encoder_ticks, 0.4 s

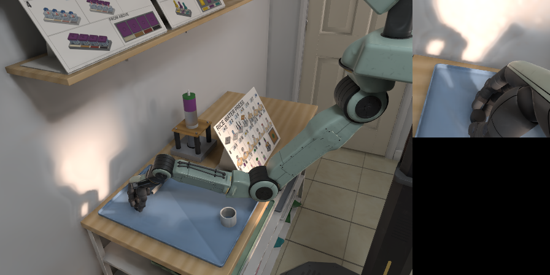R joints -34 35 76 -20 -77 55, 712 375 26, 7 25 -97, 96 -29 0, 20, tips 19 35 148, 31 74 150, 8 75 150, -13 48 76. Torso joints 555. Base. Camera -70 902 877, 53 -66 -53, -80 -59 -6
1658,2444,2913,1817,1175,2673,20,19,35,148,31,74,150,8,75,150,-13,48,76,555,0,0,2048

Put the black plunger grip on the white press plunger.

1658,2448,2926,1819,1159,2667,5,20,43,147,30,69,149,8,71,148,-13,49,71,555,0,0,2048
